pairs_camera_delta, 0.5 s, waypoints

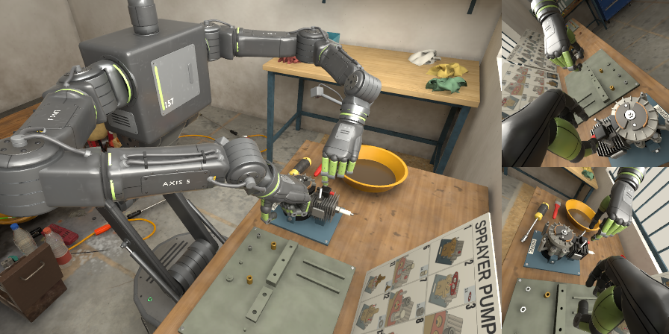R 65 105 684, 0 79 61, 82 -35 45, 12, tips 17 28 106, 17 66 108, 6 43 74, -10 40 66, -21 39 59. L 193 22 789, -1 81 59, 48 -52 71, 19, tips 15 -23 124, 15 -71 126, 6 -43 74, -10 -40 66, -21 -39 60. Base. Camera 1476, -2 -80 -60

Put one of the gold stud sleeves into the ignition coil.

R: position x=-2 y=+69 z=+95 rotation rx=-1.4 ry=-7.6 rz=-6.6 grip=+1 thumb thumb_x=+0 thumb_y=-1 thumb_z=+1 index index_x=+0 index_y=+0 index_z=+0 middle middle_x=+0 middle_y=+0 middle_z=+0 ring ring_x=+0 ring_y=+1 ring_z=-1 little little_x=+0 little_y=+0 little_z=+0 | L: position x=+0 y=+0 z=+0 grip=+1 thumb thumb_x=-1 thumb_y=+0 thumb_z=+0 index index_x=+0 index_y=+0 index_z=+0 middle middle_x=+0 middle_y=+0 middle_z=+0 little little_x=+1 little_y=+0 little_z=-1 | base forward=+0 left=+0 turn_left=+0.0
